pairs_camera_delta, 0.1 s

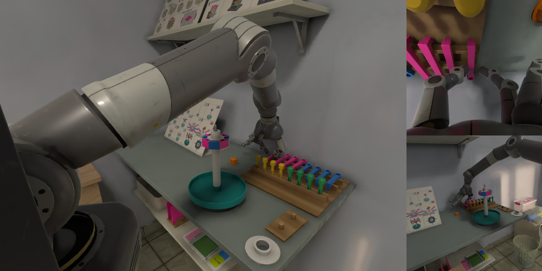R 298 72 928, 24 75 61, -67 -32 67, 19, tips 0 -22 176, 30 122 159, 0 20 178, -30 125 157. Base. Camera 444, -4 -94 -33

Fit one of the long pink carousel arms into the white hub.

position x=+0 y=+3 z=+1 grip=+1 thumb thumb_x=+0 thumb_y=+0 thumb_z=+0 index index_x=+0 index_y=+3 index_z=-3 middle middle_x=+0 middle_y=+0 middle_z=+0 ring ring_x=+0 ring_y=+1 ring_z=+0 | base forward=+0 left=+0 turn_left=+0.0
